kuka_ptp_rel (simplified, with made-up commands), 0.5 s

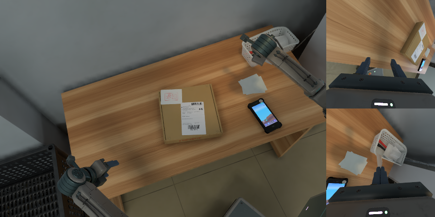R joints 17 42 95 10 -103 -13, 544 -617 940, 11 -53 -84, 9 -84 54, 0. L joints 40 4 65 36 -103 -3, 709 173 887, 2 -52 -85, -16 -84 51, 60. Torso joints 791. Camera 312 163 1904, 36 -28 -89, -74 -67 -9

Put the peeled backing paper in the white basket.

R: PTP_REL {A1 20.77, A2 -3.06, A3 -32.94, A4 -8.36, A5 3.34, A6 5.29}
R: GRIP(0.5)
L: PTP_REL {A1 -0.10, A2 0.03, A3 0.25, A4 0.06, A5 -0.09, A6 0.07}
